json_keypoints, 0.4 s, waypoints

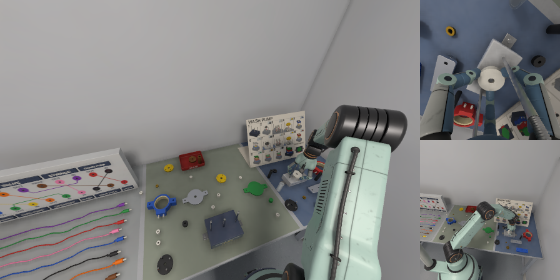R 350 -432 55, 0 0 -100, 100 -1 0, 41, tips 0 -27 146, 26 15 146, -25 15 145. Base. Camera 51 184 700, 73 -25 -64, -32 -95 0
{"arm": {"points": [350.2, -431.7, 175.3, 319.2, -431.9, 55.3, 380.6, -432.6, 55.2], "thumb": [0.0, -26.6, 146.4], "index": [26.0, 14.8, 146.3], "middle": [-25.5, 15.1, 145.2]}, "base": [0.0, 0.0, 0.000]}

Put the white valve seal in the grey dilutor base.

{"arm": {"points": [350.8, -431.0, 165.9, 326.7, -430.9, 46.0, 373.6, -431.4, 45.8], "thumb": [0.0, -14.9, 142.2], "index": [10.9, 6.4, 140.4], "middle": [-13.7, 8.3, 141.1]}, "base": [0.0, 0.2, 0.000]}
